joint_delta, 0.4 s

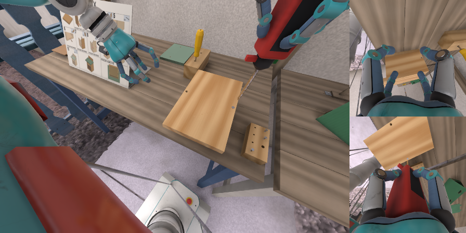R joints 82 18 -66 92 -97 96 -29, 389 27 1158, 0 2 -100, 45 -89 -2, 34, tips 0 -25 122, 22 0 122, 0 23 122, -26 0 122. L joints 4 70 -30 122 66 -50 -87, 353 311 997, 31 -41 -86, 62 77 -14, 70, tips 0 42 123, 42 0 123, 0 -42 123, -42 0 123. Torso joints 643. Base. Head 35 55. Camera 135 42 1226, 47 33 -82, 57 -82 0

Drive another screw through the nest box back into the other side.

R497515503519504504504485t500539469i453500451m500452451r550500450 L500499500500499500501499t500500500i501500500m500500500r500500500 B500500500
